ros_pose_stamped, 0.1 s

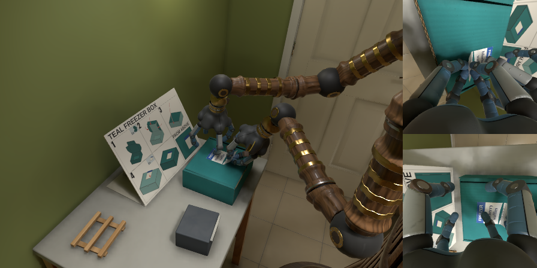R 676 37 937, 16 -8 -98, -86 48 -18, 98, tips 0 -60 179, 60 0 178, 0 58 178, -60 0 179. L 553 46 934, 51 14 -85, 39 84 37, 5, tips 0 13 180, 14 0 179, 1 -12 180, -13 0 180. Base. Camera 77 799 1671, 53 -62 -59, -74 -67 4
right_pose: {position: {x: 0.6765, y: 0.0365, z: 0.9371}, orientation: {x: -0.506, y: 0.858, z: -0.078, w: 0.048}}
right_gripper: {position: 0.0984}
right_thumb: {thumb_x: 0.0000, thumb_y: -0.0600, thumb_z: 0.1787}
right_index: {index_x: 0.0597, index_y: 0.0002, index_z: 0.1784}
right_middle: {middle_x: 0.0002, middle_y: 0.0580, middle_z: 0.1782}
right_ring: {ring_x: -0.0597, ring_y: 0.0004, ring_z: 0.1786}
left_pose: {position: {x: 0.5529, y: 0.0456, z: 0.9338}, orientation: {x: 0.247, y: 0.929, z: 0.138, w: 0.240}}
left_gripper: {position: 0.0053}
left_thumb: {thumb_x: 0.0000, thumb_y: 0.0130, thumb_z: 0.1798}
left_index: {index_x: 0.0145, index_y: -0.0002, index_z: 0.1792}
left_middle: {middle_x: 0.0007, middle_y: -0.0119, middle_z: 0.1801}
left_ring: {ring_x: -0.0134, ring_y: 0.0002, ring_z: 0.1800}
base: {forward: 0.0000, left: 0.0000, turn_left: 0.000}

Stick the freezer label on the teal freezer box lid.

right_pose: {position: {x: 0.6768, y: 0.0362, z: 0.9342}, orientation: {x: -0.505, y: 0.858, z: -0.083, w: 0.050}}
right_gripper: {position: 0.1031}
right_thumb: {thumb_x: 0.0000, thumb_y: -0.0606, thumb_z: 0.1790}
right_index: {index_x: 0.0594, index_y: -0.0005, index_z: 0.1790}
right_middle: {middle_x: 0.0001, middle_y: 0.0628, middle_z: 0.1800}
right_ring: {ring_x: -0.0599, ring_y: 0.0004, ring_z: 0.1786}
left_pose: {position: {x: 0.5534, y: 0.0455, z: 0.9337}, orientation: {x: 0.247, y: 0.929, z: 0.138, w: 0.240}}
left_gripper: {position: 0.0192}
left_thumb: {thumb_x: 0.0000, thumb_y: 0.0205, thumb_z: 0.1789}
left_index: {index_x: 0.0220, index_y: -0.0002, index_z: 0.1787}
left_middle: {middle_x: -0.0003, middle_y: -0.0229, middle_z: 0.1791}
left_ring: {ring_x: -0.0204, ring_y: 0.0002, ring_z: 0.1790}
